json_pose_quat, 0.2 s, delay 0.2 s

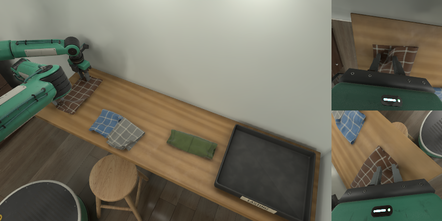R 535 34 44, 10 -53 -84, -84 41 -36, 30. L 736 61 23, 1 -1 -100, 8 -100 1, 36. Base. Camera 234 -809 927, 50 33 -80, 55 -83 0
{"right": {"position": [0.535, 0.034, 0.044], "rotation": [0.089, 0.476, -0.834, 0.265], "gripper": 0.030}, "left": {"position": [0.736, 0.061, 0.023], "rotation": [0.004, 0.999, 0.039, 0.003], "gripper": 0.036}, "base": [0.000, 0.000, 0.000]}

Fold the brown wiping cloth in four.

{"right": {"position": [0.532, 0.044, 0.062], "gripper": 0.034}, "left": {"position": [0.735, 0.068, 0.040], "gripper": 0.040}}
